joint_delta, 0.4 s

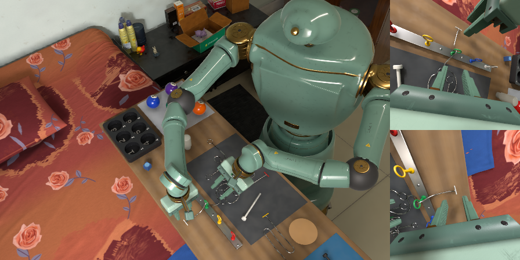R joints 95 17 -77 53 111 -110 3, 682 -167 43, 0 0 -100, 92 -39 -1, 35. L joints 99 11 -97 96 74 -66 98, 560 -98 54, 37 -43 -82, -33 -89 32, 35. Torso joints 163. Base. Camera 1119 228 1191, -51 -36 -78, -51 86 -7

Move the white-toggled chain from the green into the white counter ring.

R496498500496495506495500 L500500500501500499501500 B500500500
